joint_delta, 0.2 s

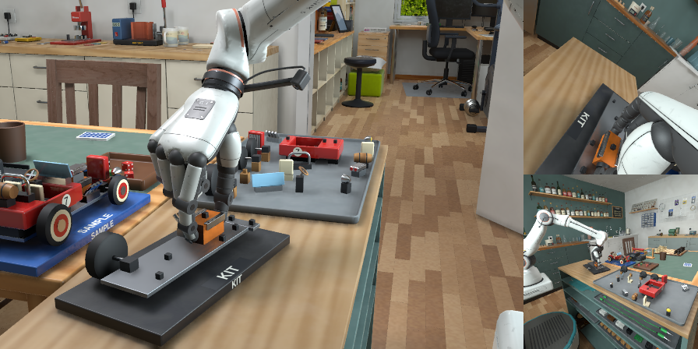R joints 28 31 88 9 91 -148, 592 -148 813, 1 -2 -100, 18 98 -2, 35, tips 19 27 176, 20 103 177, 9 64 89, -15 61 79, -31 60 72. Torso joints 364. Base. Camera 270 585 1137, 29 -91 -30, -95 -31 1

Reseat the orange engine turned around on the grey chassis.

R499513504507483498485t505540489i507462489m500500500r500501500l501499501 T499 B500500500
